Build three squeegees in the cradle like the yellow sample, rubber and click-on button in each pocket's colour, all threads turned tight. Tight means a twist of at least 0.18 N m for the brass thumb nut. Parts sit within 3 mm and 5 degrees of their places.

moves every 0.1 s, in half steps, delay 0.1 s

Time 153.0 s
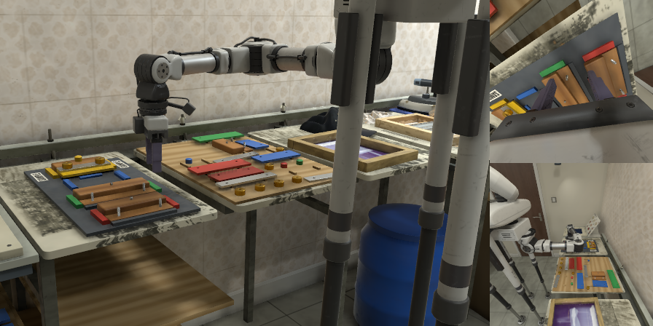C517 R447599573500600500528500404061e512538637

R542500607500536498500
R542502607500538500500
R540500609502538500500e594496543
R540500609502536500500e589494534
R542500607500536500500e587492528
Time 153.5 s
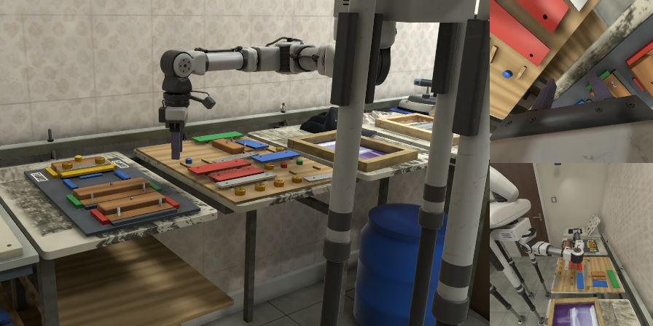C517 R458599601500600500495500400061e535538649

R542500607500536500500
R542498609500538500500
R540500609502536498500
R542500609500536498500
R542500607500536500500e570492506
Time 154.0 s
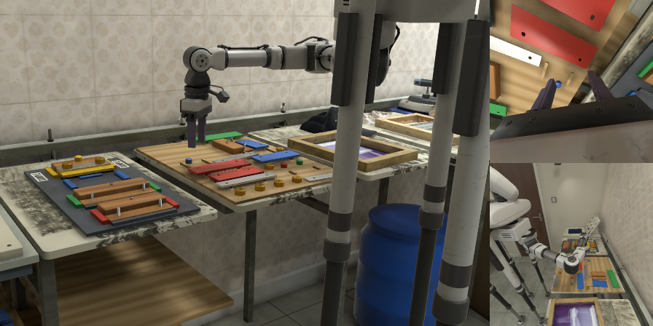C517 R469599628500600500464501407061e556538653

R542500607500538500500
R540500607502536500500
R540500609502536500500
R540500609502536500500
R542502607500536500500e534494498
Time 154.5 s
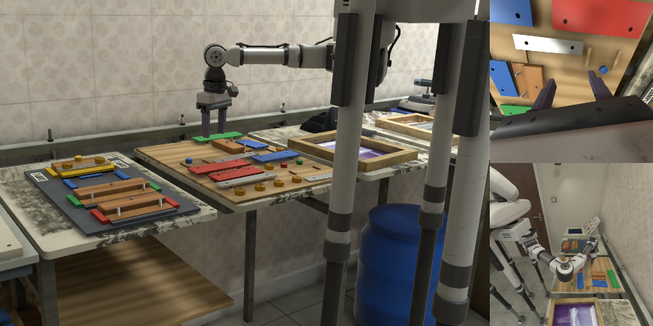C517 R481599659500600501433501426061e570538653

R541506603500536500500
R534514592500532500500
R526524573502524500500
R517528544502514500500
R508524521502508500500
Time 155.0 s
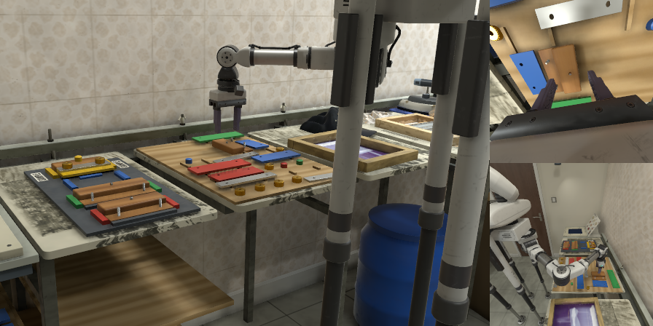C517 R488603677500600501419501441061e575540652

R501514506
R500508502
hold
hold
hold
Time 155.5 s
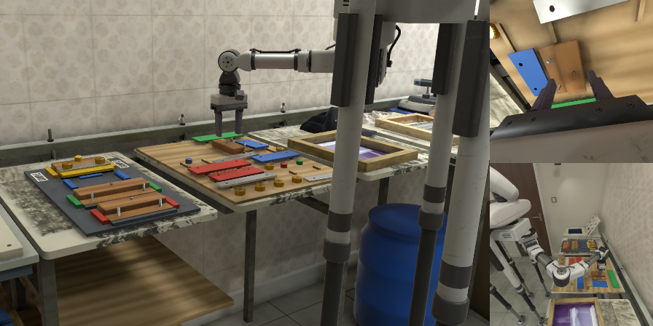C517 R488605678500600501418501442061e575541652

R498514498
R498526498498498500500
R498532498
R498528500
R498524498e496506500
R500520500
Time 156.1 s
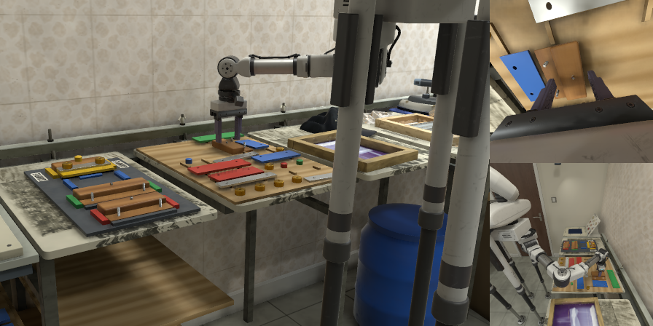C517 R487611677500600500419500442061e574544652

hold
R500504500
R500500500
R500500500500500500460
R500502500500500500460
R500502500500500500460
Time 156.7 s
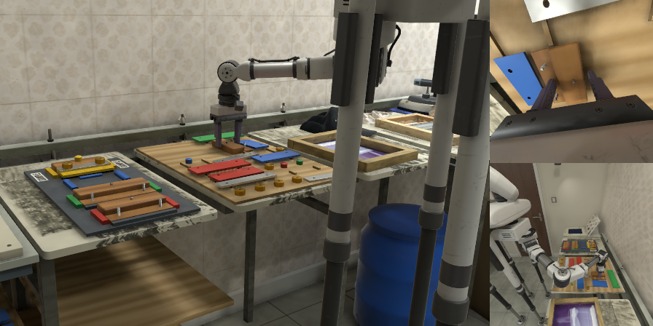C517 R488614677500600500419501441059e574545652

R500500500500500500460
R500500500500500500460
R500500500500500500490
R500500500500500500490
R500500500500500500490
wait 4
R500478500
R498458498500502500500
R487440489500508500500
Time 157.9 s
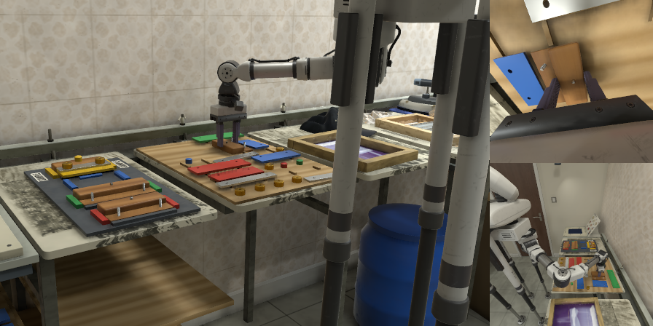C517 R487610677500600501419501442047e575543652

R475438473500514500500
R453446452500524500500e465472506
R439464437500532500500e455480505
R428484426500538500500e439494503
R426494425500540500500e434502501
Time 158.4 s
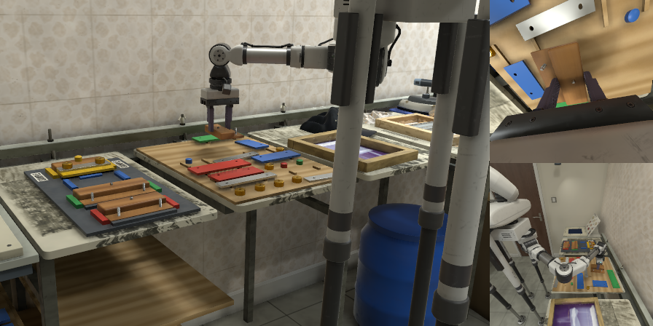C517 R477599667500600501409500458047e565538653

R426500425498540500500e430502498
R426500425498540502500
R426500425500540502500
R426498425500540500500
R426498425500540500500e417504483
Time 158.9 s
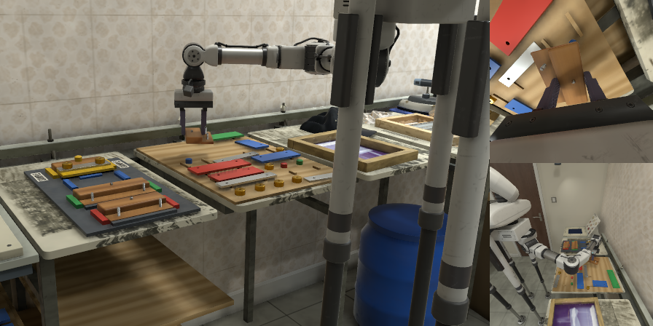C517 R456599646500600501400500496047e547540651

R426500423500540500500e418502479
R426500423500540502500e422496477
R426500425500540502500
R426498425498540500500
R424498423498540500500
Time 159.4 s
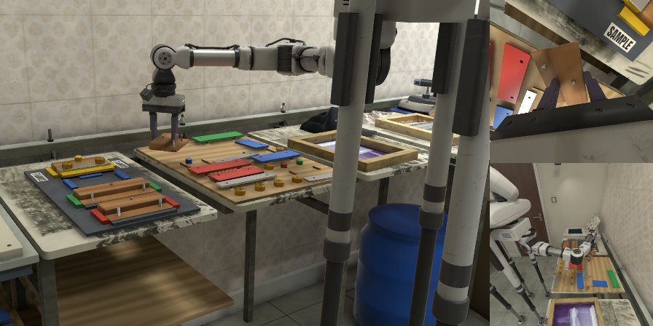C517 R439599629500600501404500528047e526540645

R426500425500542500500e420498457
R426498425500542500500e419498451
R426498425500540500500e423494447
R426500423500540502500
R424502425500540502500
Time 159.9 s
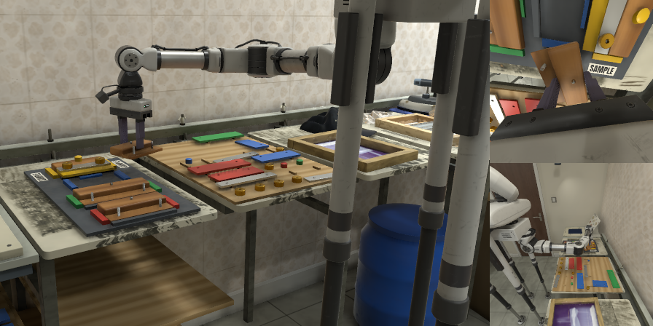C517 R420599609501600501420500560047e505540632

R428508427500538500500
R437522437500534500500
R449532448500528500500
R469532470500516500500e470508460
R485526486500506502500
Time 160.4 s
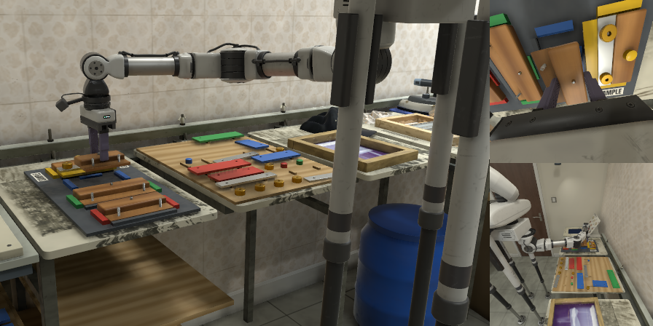C517 R404604593501600501441500581047e491543616

R496514498500502502500
hold
R500500502
hold
hold
hold
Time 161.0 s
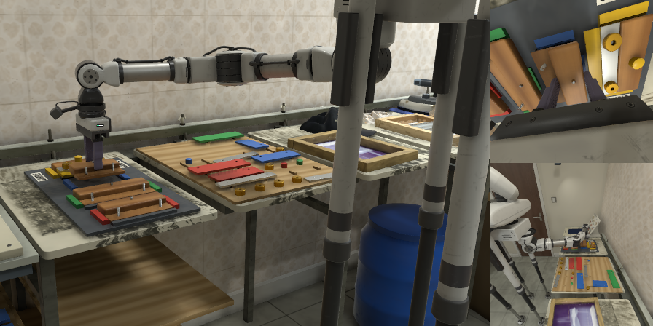C517 R403607592500600501442499582047e491543616

hold
R500502500
R500506500
R500510500
R500512500
R500512500
R500512500500500498500
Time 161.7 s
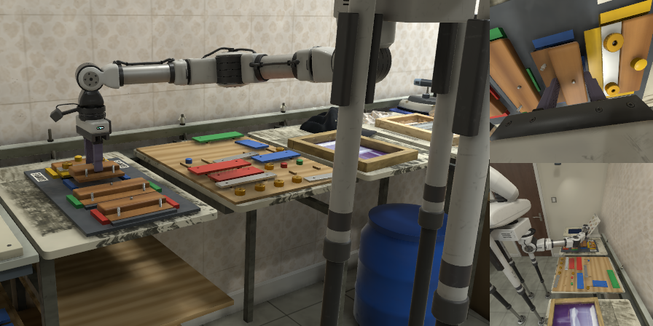C517 R403609593500600501442499582047e491545615

R500510500
R500510498
R500512500
R500512500
R500510500
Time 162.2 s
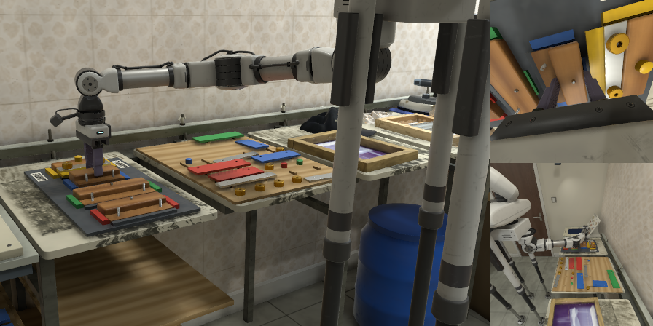C517 R403612593501600501442500582047e490546614

R500506500
R500502500500500500510
R500500500500500500506
hold
hold
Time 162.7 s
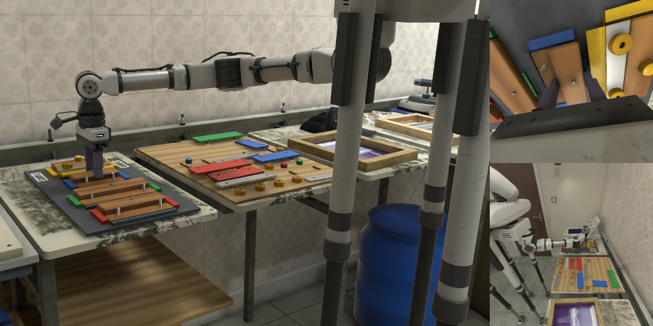C517 R403613592501600501442500582057e490547614

hold
hold
hold
R500478500
R504458502500500500515
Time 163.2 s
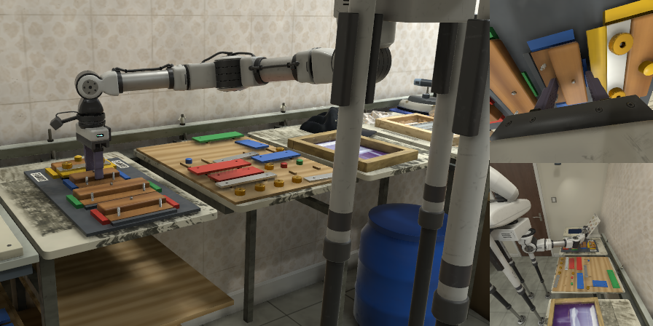C517 R403612592501600501442500582053e490546614

R515442514500506502500
R529444525500512500500
R551454548500522500500
R569468566500530500500e564490574
R582486580500536500500e580498579
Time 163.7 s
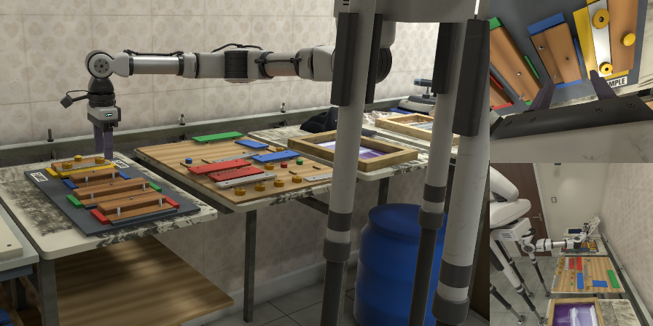C517 R412599601500600501455499589068e500542626

R586496580500538500500e586504574
R586502580500538500500e591510567
R586502580500538500500e590508558
R586500580498538498500e591508550
R586500580498538498500e594506545
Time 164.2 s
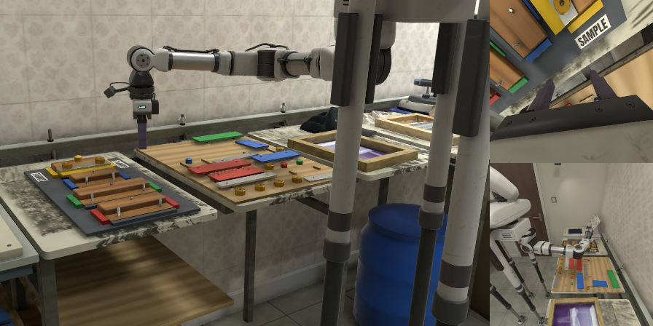C517 R436599624500600501490499599068e523544643

R585500582500536500500
R585502582500536500500
R586502580500538500500
R586500580500538500500e590506520
R586500580500538500500e589500516
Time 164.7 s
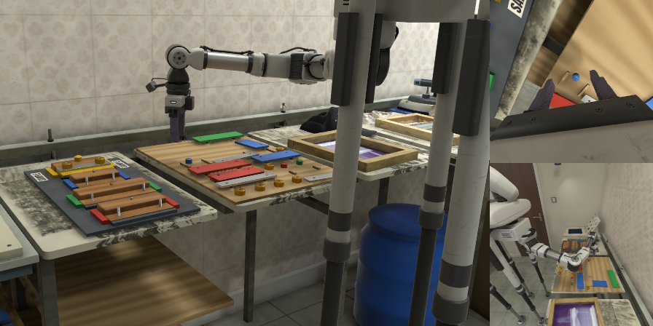C517 R456599642499600501520499598068e547546651

R586500580500536498500e585498512
R586500580500536498500e580500507
R585500582500538500500e578500503
R585500582500538500500
R586500580500538500500
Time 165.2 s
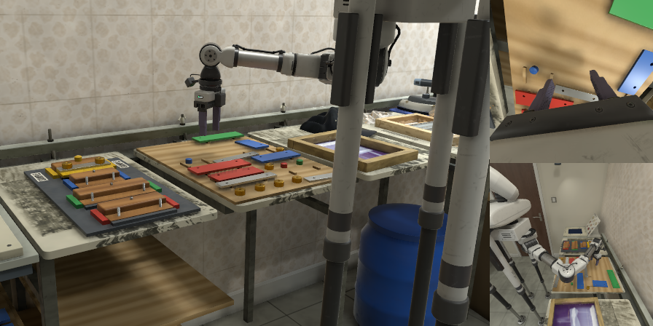C517 R478599663500600501551500586068e568547652

R584500580500538500500e571502492
R584502580500538500500e563498491
R584506580500536500500e557498490
R582512578500536500500
R569524564500530500500
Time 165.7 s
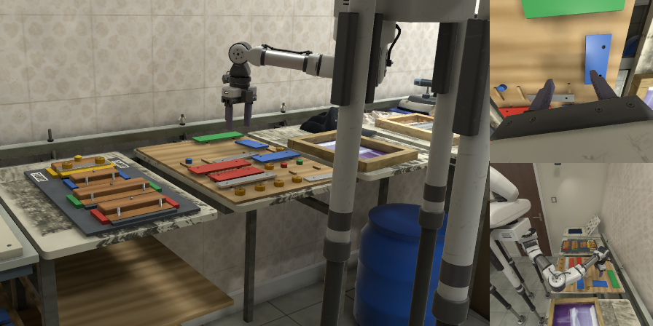C517 R500600683500600501576500565068e584547649

R553534548500522498500
R529536527502512498500
R513528513502506500500
R502516504
R502508502
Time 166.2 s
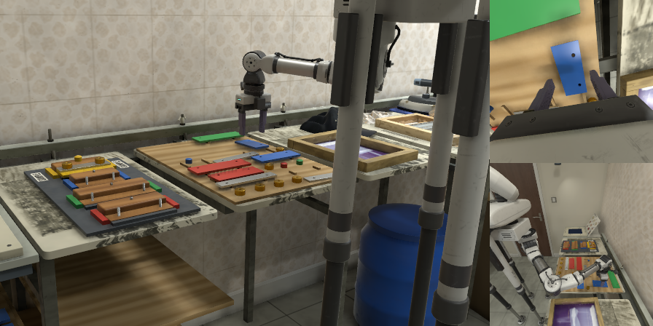C517 R507607690500600501583500556068e588551648

hold
hold
hold
R498514498
R498528498500500498500e496506500
R498534498e498508498
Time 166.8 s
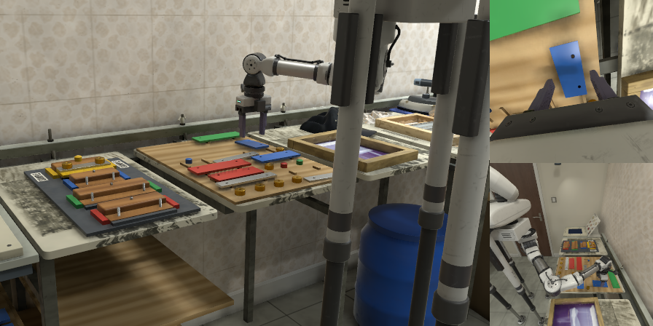C517 R507611690500600501583499556068e588552647

R498530500
R498524498
R500518500
R500510500
hold
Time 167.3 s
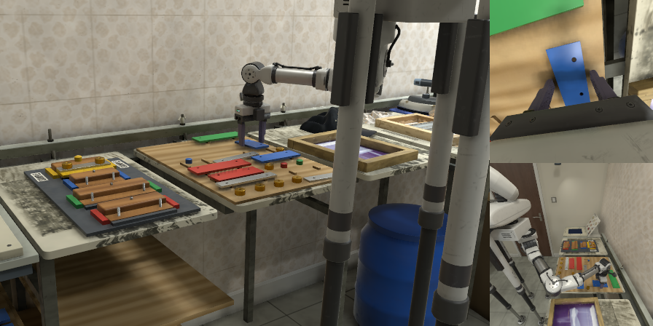C517 R507616690501600501583499556068e587555647

hold
R500498500500500500460
R500500500500500500460
R500500500500500500460
hold
R500500500500500500460
R500500500500500500490
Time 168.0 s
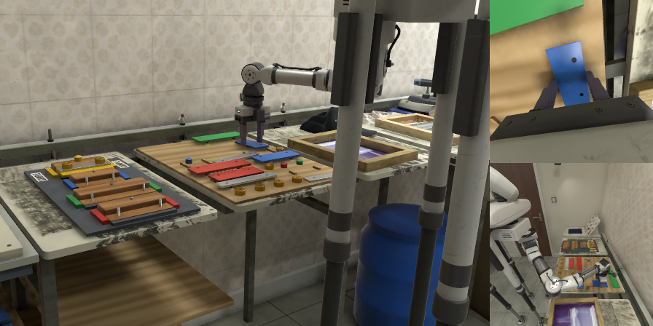C517 R507616689501600501583499556054e587555647

R500500500500500500490
R500500500500500500490
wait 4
R500480500
R498456498
R489434489500494500500
R477430473500488500500e495464509
R457440451500480500500e483466512
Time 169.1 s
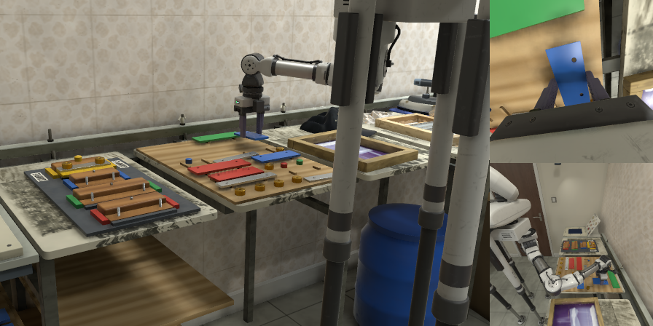C517 R505605687501600501580499559054e587550648

R441458433500472500500e473478511
R429478420500466500500e461496510
R423492415500464502500e455502509
R419500410500462502500e445500510
R419500410500462502500e439498509
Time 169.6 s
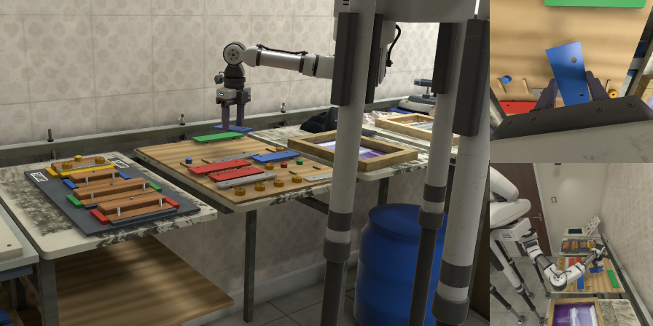C517 R487599668499600502560499580054e577547651

R421500411500462500500e435500507
R421500413500462502500e429500504
R421500413500462502500
R421500411500464502500
R421500411500464502500
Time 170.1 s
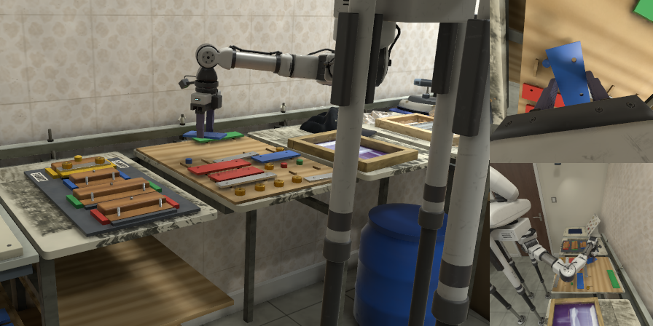C517 R467599645498600501531499595054e558547652

R419498410500462502500e415496490
R421498413500462502500e411492486
R421498413500464502500e411490482
R421500411500464502500e410494476
R419500410500462502500e409494470
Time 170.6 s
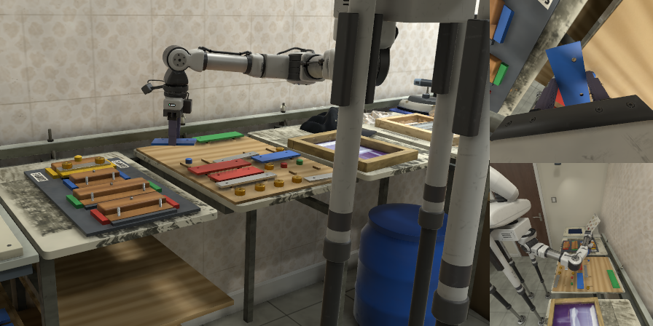C517 R446599622497600500498500600054e536546648

R419500410500462502500e409494464
R421498413500464502500
R421498411500464502500
R421500411500462502500
R421502411500462502500e414490440
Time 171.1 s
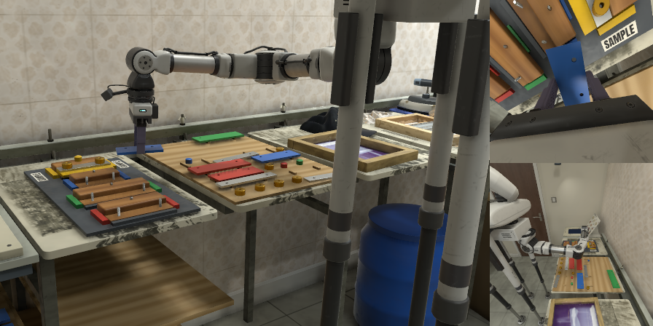C517 R426599599496600499466500594054e512545636

R423506415498464502500e421490437
R434516426498470502500
R448528440500476502500
R468530464500484502500
R486526484
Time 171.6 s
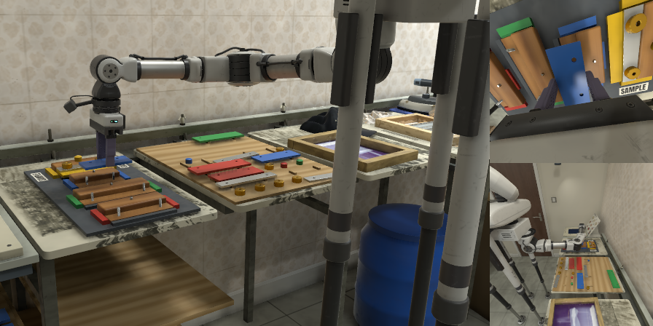C517 R411604582496600497443500582054e496545622

R496516498
hold
R500502500
R500500500
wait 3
R500502500
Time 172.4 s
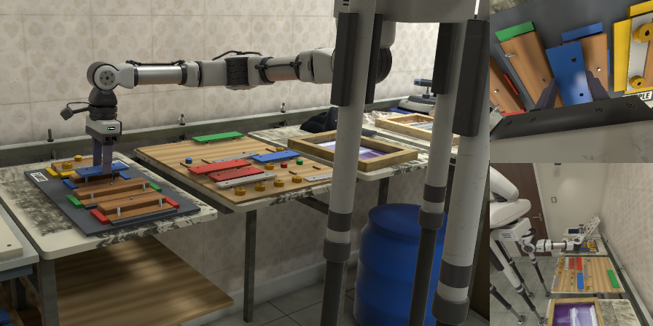C517 R410606582495600497443500582054e496547622

R500506500
R498510498
R498512498
R500512498
R500512498
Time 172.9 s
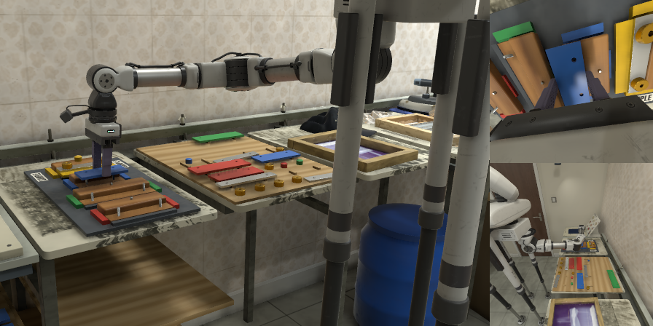C517 R410608582496600497443500582054e496548621

R500512498
R500512500
R500510500
hold
R500502500500500500510
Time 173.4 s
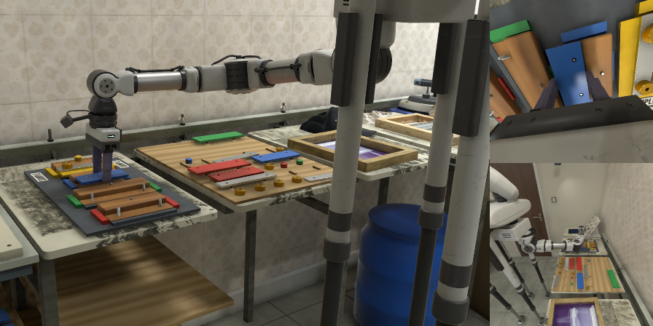C517 R410611582496600497443500582054e496549621

R500500500500500500508
hold
hold
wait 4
R500482500e500484504
R502462502500500500506
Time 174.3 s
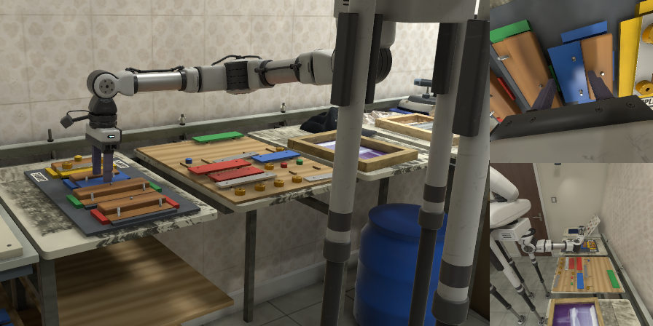C517 R410611582496600497443500582062e496548621

R510448517
R520450536
R535462566
R547476586500498498500e554488554
R555490601e568492560
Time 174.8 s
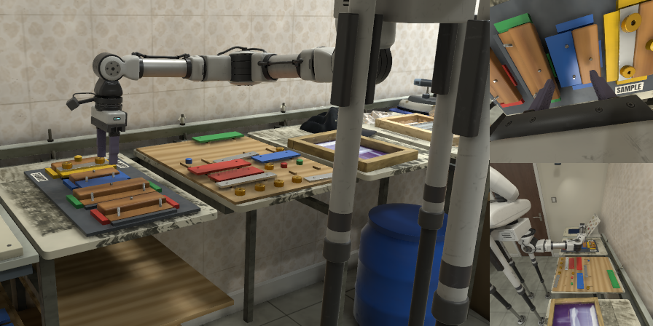C517 R415600591495600497443500582068e504544630

R555496603502500498500e566496554
R555500603e569498550
R555500603502500498500
R557500603
R557500603
